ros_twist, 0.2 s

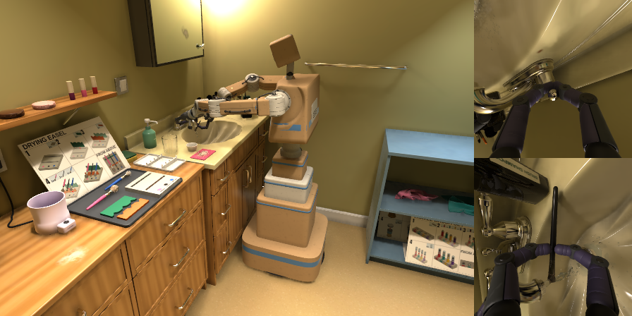R 666 -63 -8, 71 2 -70, -67 -27 -69, 3, tips 0 -10 130, 0 10 130. L 719 79 53, 82 -26 -50, 46 82 34, 0, tips 0 6 145, 0 -4 145. Base. Camera -332 1688 640, 34 -85 -41, -93 -37 -1

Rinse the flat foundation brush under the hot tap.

right_twist: {linear: {x: 0.007, y: 0.000, z: 0.000}, angular: {x: 0.00, y: 0.00, z: 0.00}}
right_gripper: {position: 0.000}
right_thumb: {thumb_x: 0.000, thumb_y: 0.000, thumb_z: 0.000}
right_index: {index_x: 0.000, index_y: 0.000, index_z: 0.000}
left_twist: {linear: {x: 0.000, y: 0.000, z: 0.000}, angular: {x: 0.00, y: 0.00, z: 0.00}}
left_gripper: {position: 0.000}
left_thumb: {thumb_x: 0.000, thumb_y: 0.000, thumb_z: 0.000}
left_index: {index_x: 0.000, index_y: 0.000, index_z: 0.000}
cmd_vel: {linear: {x: 0.000, y: 0.000}, angular: {z: 0.00}}
